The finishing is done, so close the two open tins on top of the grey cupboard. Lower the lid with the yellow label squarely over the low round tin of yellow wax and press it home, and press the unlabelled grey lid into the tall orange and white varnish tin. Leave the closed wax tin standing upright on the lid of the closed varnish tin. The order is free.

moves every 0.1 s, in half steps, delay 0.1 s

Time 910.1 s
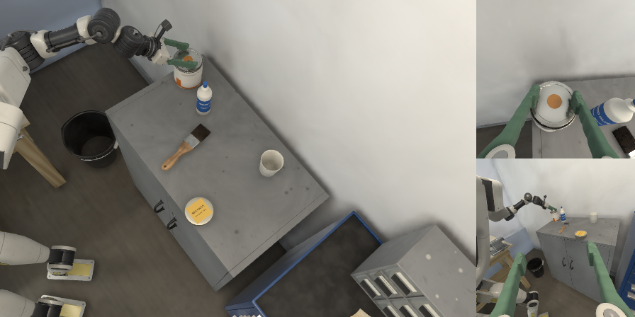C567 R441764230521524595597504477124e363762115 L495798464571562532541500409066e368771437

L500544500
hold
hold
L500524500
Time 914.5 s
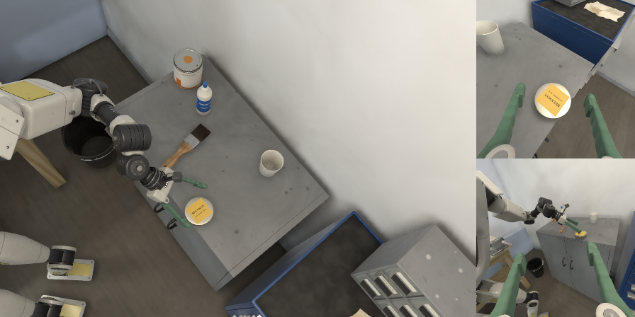C567 R442764231521524595597504477124e363762115 L507811330572565475467500406122e418788411

L500500500
L504510498
L516528495
L523542492
L520546493
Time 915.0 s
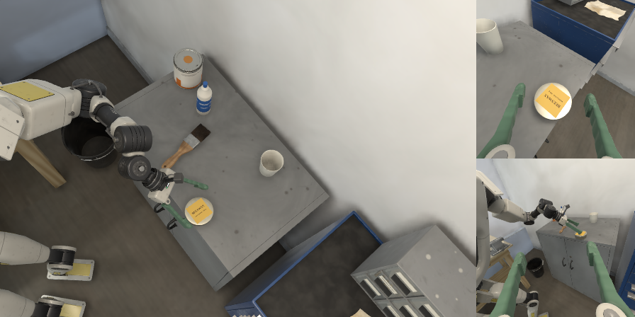C567 R441764231521524595597504477124e363762115 L509814330572565475467500406122e416790410

L512544497500500500500
L506538499
L500528500
hold
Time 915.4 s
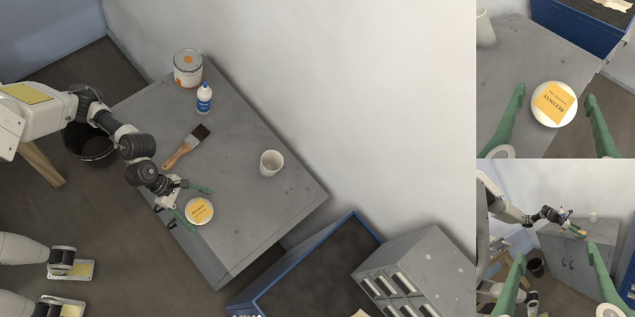C567 R442764231521524595597504477124e363762115 L512824329571566475467500406122e412795408

L500502500
hold
L500500500500500500460
L500500500500500500460
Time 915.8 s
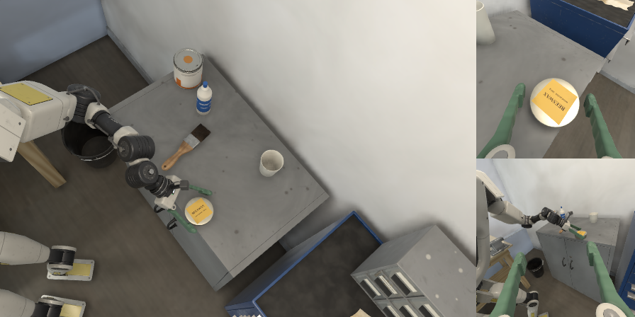C567 R442764231521524595597504477124e363762115 L512825329571565475467500406122e410795408

L500500500500500500460
hold
hold
hold
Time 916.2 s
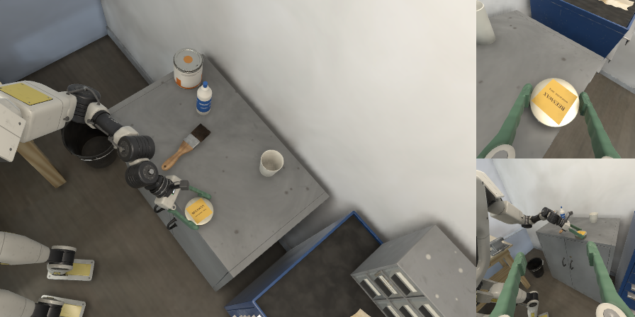C567 R442764231521524595597504477124e363762115 L512825329571565475467500406095e410795408

hold
hold
L500492500
L500478500
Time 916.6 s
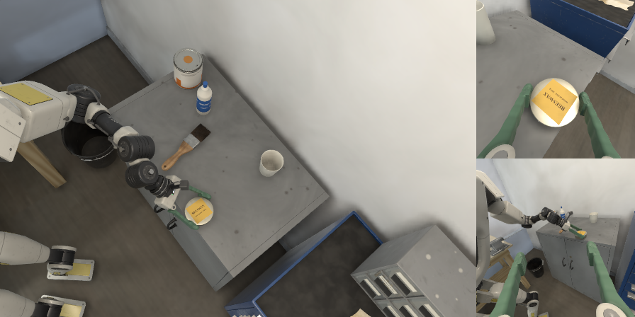C567 R442764231521524595597504477124e363762115 L512825329571565475467500406094e410795408

L500456500
L500434500
L495424514500498500500
L486426539500494500500e542442528
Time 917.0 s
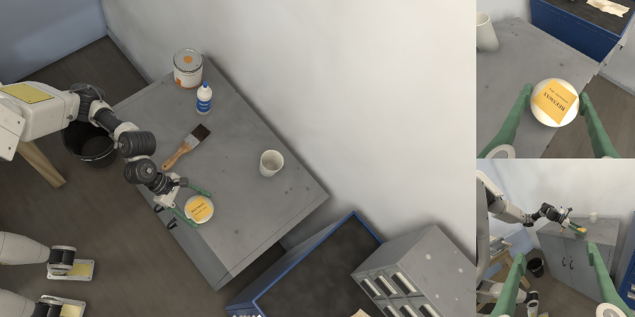C567 R442764231521524595597504477124e363762115 L512816329572565475466500406094e416792408

L474440566502490501500e520412564
L466462584500488503500e486402587
L462474593499488502500e456418584
L460480595500488500500e438434574
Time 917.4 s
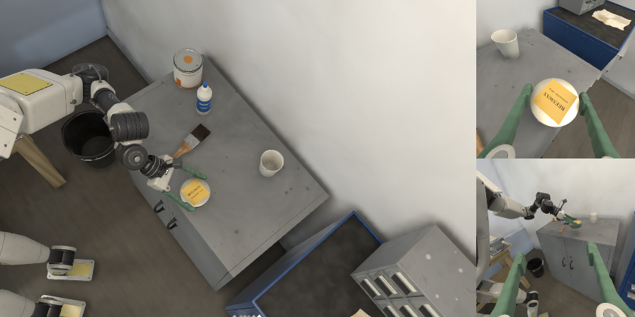C567 R442764231521524595597504477124e363762115 L507804341573565480473500404094e419776420

L460478595500486500500
L462478593500486500500
L466480584502488501500
L472484566500490500500
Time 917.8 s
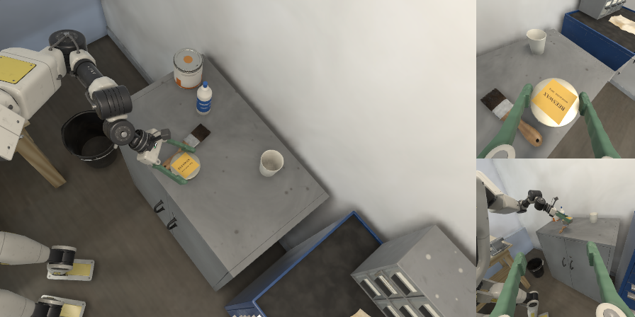C567 R442764231521524595597504477124e363762115 L498799362575565487483500401094e403760436

L478488553500492500500
L480488547500494500500
L481488546500494500500
L482488541500494500500e476360509
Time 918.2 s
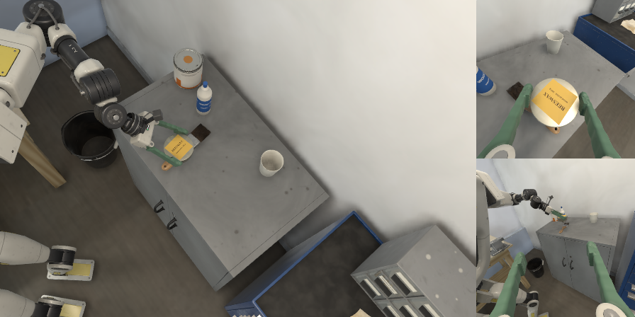C567 R442764231521524595597504477124e363762115 L493796375575565492489500401094e392739444

L484490538500494500500
L485490541500494500500
L482490549500494500500
L476486569500488500500
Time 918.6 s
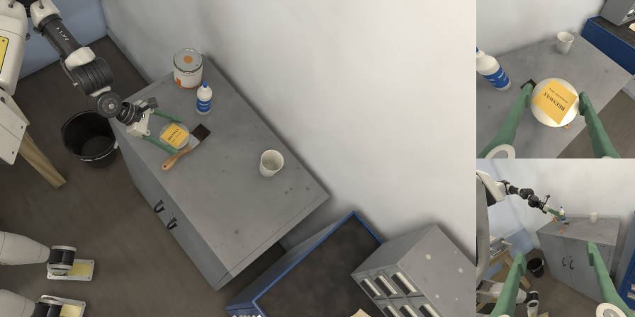C567 R442764231521524595597504477124e363762115 L489794384576565496494500400094e387713445

L471484588500484500500
L471484598500482500500
L474486600500480500500
L477490602500476500500
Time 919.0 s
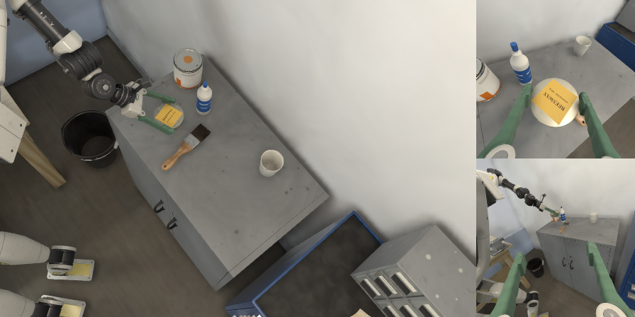C567 R442764231521524595597504477124e363762115 L483791402576565503505500400094e378692440

L480492602503474500500
L484494603503474500500
L486496601500474500500
L488498598500474500500
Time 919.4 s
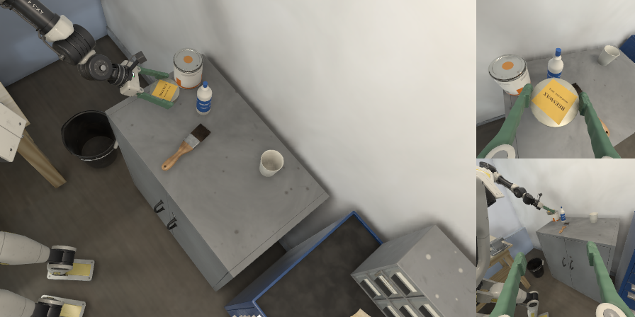C567 R442764231521524595597504477124e363762115 L479789424574565518523500403094e372684437

L491498587502476501500
L494500565502482501500
L498500540500488500500
L497500518500492500500
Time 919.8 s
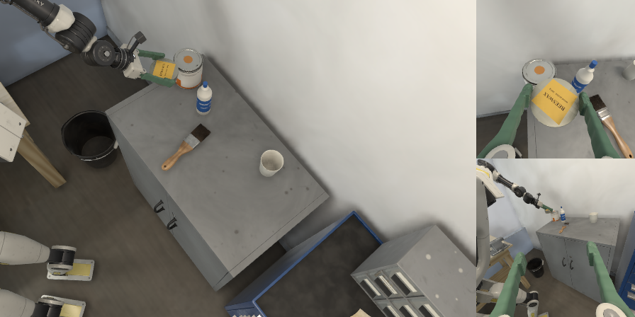C567 R442764231521524595597504477124e363762115 L477789443570565530539500408094e371682435

hold
hold
hold
hold
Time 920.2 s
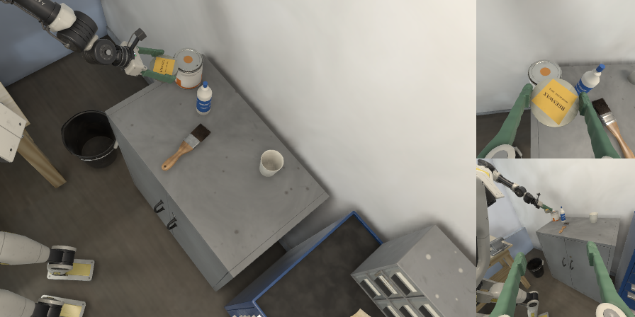C567 R442764231521524595597504477124e363762115 L477789445569565532542500409094e371682435

L515500516
L534502532
L552506551
L566506563
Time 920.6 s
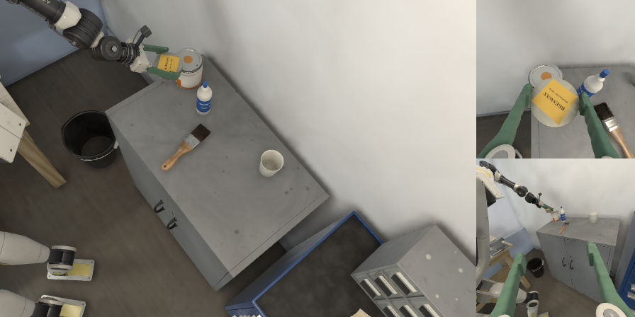C567 R441764231521524595597504477124e363762115 L481789450569565532542500409094e373684436

L564506564
L554506555
L536510536
L520516517
